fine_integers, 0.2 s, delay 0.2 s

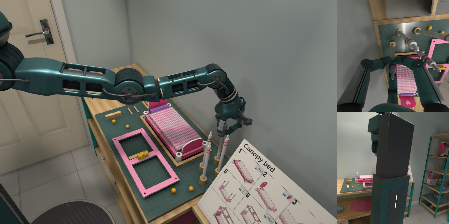R 602 -408 194, 0 0 -100, -64 77 1, 6, tips 0 -12 152, 10 6 151, -9 5 151. Base. Camera -4 -702 790, 56 54 -62, 70 -71 2
60236,-40818,19352,10741,-29496,-73,624,0,-1192,15174,1027,593,15111,-907,524,15131,0,0,0

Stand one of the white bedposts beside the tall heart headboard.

60240,-40833,21476,10675,-29517,-78,0,0,179,14438,-572,-306,14111,716,-432,14061,2,0,-3
